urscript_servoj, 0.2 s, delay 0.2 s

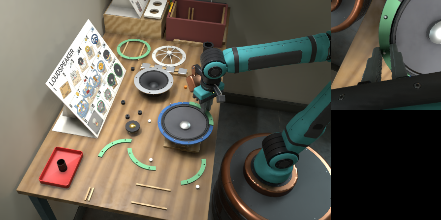R joints -13 -21 122 0 79 57, 429 83 928, 0 0 -100, 70 71 0, 15. Base. Camera 448 965 1848, 11 -67 -73, -98 -18 3
servoj([-0.2198, -0.3655, 2.1260, 0.0029, 1.3817, 1.0009])
rq_move(220)
set_base([0.000, 0.000, 0.0000])

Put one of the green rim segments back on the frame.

servoj([-0.2202, -0.3647, 2.1255, 0.0032, 1.3831, 1.0009])
rq_move(195)
set_base([0.000, 0.000, 0.0003])
